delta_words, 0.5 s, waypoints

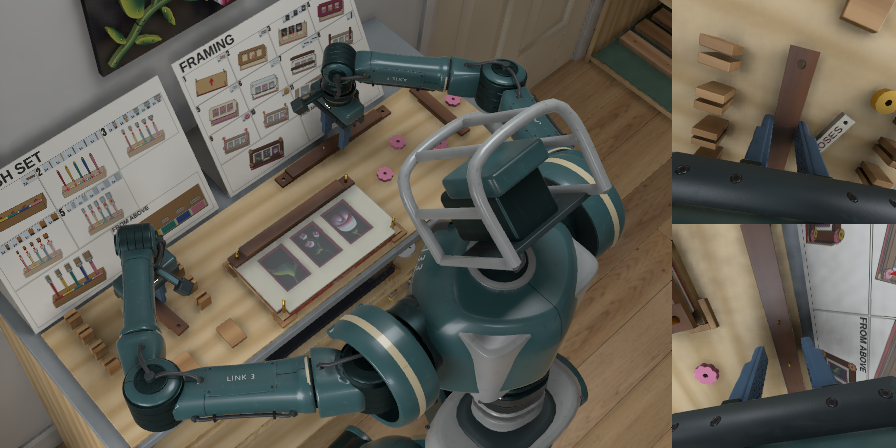R 48 1539 1239, 0 100 0, -67 0 74, 40. L -284 1563 857, 0 100 1, -67 1 -74, 25. Base. Camera 1588, 3 83 55, 100 -3 0

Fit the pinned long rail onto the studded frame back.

R down 26 tipaway 0 L right 0 close 12 B500500500
